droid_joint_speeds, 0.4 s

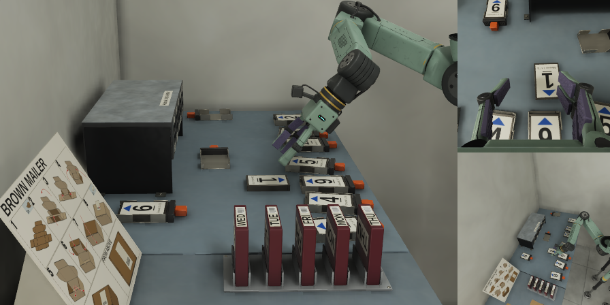R joints 36 108 -87 138 -116 81 96, 640 218 97, 62 14 -77, 22 -98 0, 81. Torso joints 617. Base. Camera 437 1551 549, 23 -92 -32, -97 -24 0

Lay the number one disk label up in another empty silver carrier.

[0.21, -0.15, -0.21, -0.14, -0.23, -0.29, -0.33, 0.32, 0.000, 0.000, 0.000, 0.000]
